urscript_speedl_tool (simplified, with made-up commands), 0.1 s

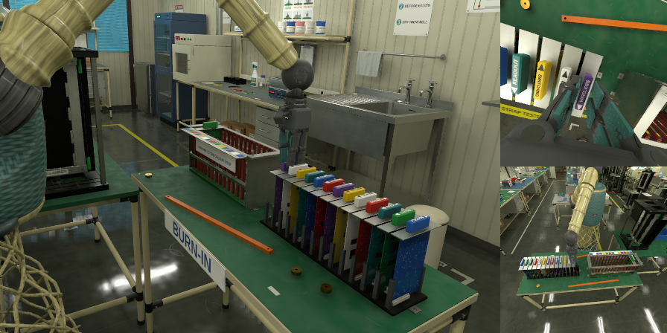R 130 324 1064, 0 100 0, -55 0 84, 21. Base. Camera 538, 1 32 95, 100 -4 0

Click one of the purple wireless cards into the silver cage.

speedl(in_tool([-0.001, 0.003, 0.046, 0.00, 0.00, 0.00]), a=5)
rq_move(206)
set_base([0.000, 0.000, 0.00])
